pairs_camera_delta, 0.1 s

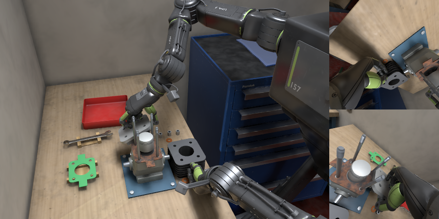R -79 59 953, 0 79 61, -98 13 -17, 29, tips 20 16 107, 16 77 108, 6 43 74, -9 40 65, -21 39 59. L 84 163 873, -24 -46 85, -3 -87 -48, 6, tips 16 -51 121, 23 -71 125, 6 -74 124, -10 -43 55, -22 -42 50. Base. Camera 706, 0 -82 -57

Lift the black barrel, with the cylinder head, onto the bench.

R: position x=+0 y=-1 z=+0 rotation rx=+0.0 ry=+0.0 rz=+0.1 grip=-15 thumb thumb_x=-6 thumb_y=-3 thumb_z=-7 index index_x=+0 index_y=-1 index_z=+0 middle middle_x=+0 middle_y=+0 middle_z=+0 little little_x=+0 little_y=+0 little_z=+0 | L: position x=+0 y=+0 z=+0 grip=+5 thumb thumb_x=-1 thumb_y=+8 thumb_z=+3 index index_x=+1 index_y=+3 index_z=+1 middle middle_x=+0 middle_y=+4 middle_z=+1 ring ring_x=+1 ring_y=+3 ring_z=+12 little little_x=+1 little_y=+4 little_z=+10 | base forward=+0 left=+0 turn_left=+0.0
